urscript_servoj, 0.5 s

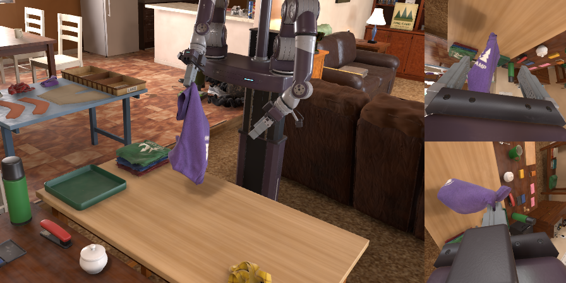R joints -26 -17 61 98 -100 4 34, 450 -14 1286, 60 21 -77, 80 -6 60, 4. L joints 38 21 50 93 62 46 -164, 382 259 1152, 28 -58 -76, 93 36 6, 94. Torso joints 984. Base. Camera 1603 943 1711, -74 -53 -40, -60 80 5
servoj([-0.4587, -0.2943, 1.0617, 1.7019, -1.7490, 0.0737, 0.5975]) # right
rq_move(245) # right
servoj([0.6556, 0.3680, 0.8730, 1.6192, 1.0748, 0.8000, -2.8557]) # left
rq_move(1) # left
set_torso([0.984])
set_base([0.000, 0.000, 0.0000])

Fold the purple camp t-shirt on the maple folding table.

servoj([-0.4567, -0.0683, 0.5081, 2.0212, -1.6304, 0.0711, 0.4769]) # right
